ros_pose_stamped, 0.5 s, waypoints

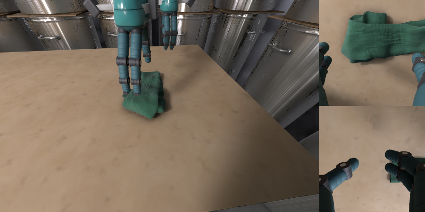R 510 -399 891, -1 0 -100, -85 53 1, 40, tips 0 -29 145, 12 28 146, -12 28 147. L 393 -196 897, 0 -1 -100, 63 -78 0, 126, tips 0 73 146, 12 -72 147, -12 -73 147. Base. Head -42 45. Camera 169 -54 1035, 53 -47 -71, -67 -74 0
right_pose: {position: {x: 0.5095, y: -0.3989, z: 0.8915}, orientation: {x: 0.483, y: -0.875, z: -0.002, w: 0.004}}
right_gripper: {position: 0.0399}
right_thumb: {thumb_x: 0.0000, thumb_y: -0.0289, thumb_z: 0.1453}
right_index: {index_x: 0.0115, index_y: 0.0279, index_z: 0.1464}
right_middle: {middle_x: -0.0115, middle_y: 0.0283, middle_z: 0.1465}
left_pose: {position: {x: 0.3931, y: -0.1964, z: 0.8969}, orientation: {x: 0.942, y: 0.335, z: -0.003, w: 0.004}}
left_gripper: {position: 0.1261}
left_thumb: {thumb_x: 0.0000, thumb_y: 0.0730, thumb_z: 0.1459}
left_index: {index_x: 0.0115, index_y: -0.0725, index_z: 0.1465}
left_middle: {middle_x: -0.0115, middle_y: -0.0725, middle_z: 0.1465}
base: {forward: 0.0000, left: 0.0000, turn_left: 0.000}
head: {pan: -0.731, tilt: 0.785}

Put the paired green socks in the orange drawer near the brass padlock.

right_pose: {position: {x: 0.5097, y: -0.3990, z: 0.8917}, orientation: {x: 0.483, y: -0.875, z: -0.002, w: 0.004}}
right_gripper: {position: 0.0393}
right_index: {index_x: 0.0115, index_y: 0.0280, index_z: 0.1463}
right_middle: {middle_x: -0.0115, middle_y: 0.0276, middle_z: 0.1470}
left_pose: {position: {x: 0.3866, y: -0.1833, z: 0.8380}, orientation: {x: 0.948, y: 0.320, z: -0.001, w: 0.008}}
left_thumb: {thumb_x: 0.0000, thumb_y: 0.0755, thumb_z: 0.1451}
left_index: {index_x: 0.0115, index_y: -0.0735, index_z: 0.1462}
left_middle: {middle_x: -0.0115, middle_y: -0.0738, middle_z: 0.1462}
head: {pan: -0.728, tilt: 0.785}
